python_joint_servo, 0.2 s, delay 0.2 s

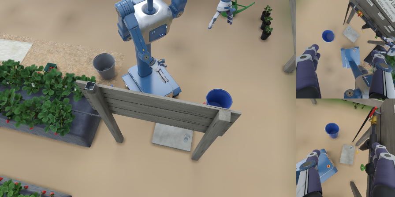R joints 166 5 138 -90 25 123, 471 -121 1049, 41 48 -77, 84 -53 12, 126, tips 0 -75 146, 12 74 147, -12 74 147. L joints 172 6 69 2 -90 81, 528 243 1377, 21 -14 -97, -15 -98 11, 126, tips 0 75 145, 12 -74 147, -12 -74 147. Torso joints 739. Camera 1193 -648 2342, -42 21 -88, 52 85 -4
right.servo_j([2.891, 0.085, 2.416, -1.562, 0.439, 2.144])
right.gripper.move(0.126)
right.move_thumb(0.000, -0.075, 0.146)
right.move_index(0.012, 0.074, 0.147)
right.move_middle(-0.012, 0.074, 0.147)
left.servo_j([2.997, 0.108, 1.204, 0.038, -1.567, 1.408])
left.gripper.move(0.126)
left.move_thumb(0.000, 0.075, 0.145)
left.move_index(0.012, -0.074, 0.147)
left.move_middle(-0.012, -0.074, 0.147)
torso.move(0.739)

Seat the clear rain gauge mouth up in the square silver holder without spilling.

right.servo_j([2.886, 0.087, 2.419, -1.729, 0.500, 2.348])
